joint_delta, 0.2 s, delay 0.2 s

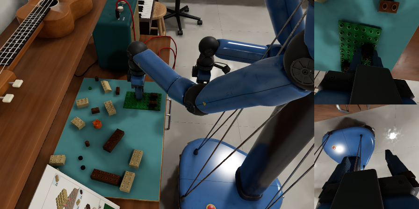R joints 0 -41 138 0 -97 0, 191 -216 741, 0 0 -100, 0 -100 0, 94. L joints -46 31 64 0 -95 46, 455 -170 735, 0 0 -100, 0 -100 0, 27. Torso joints 594. Base. Camera 331 558 1510, 4 -65 -76, -100 -8 1

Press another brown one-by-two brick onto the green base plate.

R500500500500501500500 L500499518500483500502 B500500500
